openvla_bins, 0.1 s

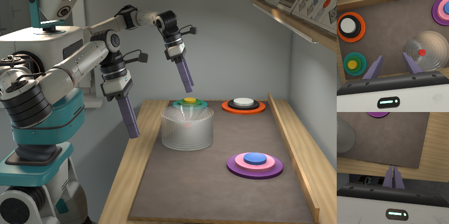R -95 57 1196, 27 92 29, -10 32 -94, 5. L 80 -98 1633, 33 90 26, -11 32 -94, 73. Base. Camera 603, -2 -95 -32

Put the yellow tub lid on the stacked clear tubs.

128 128 128 128 128 128 15 129 124 146 128 121 126 145 128 128 128
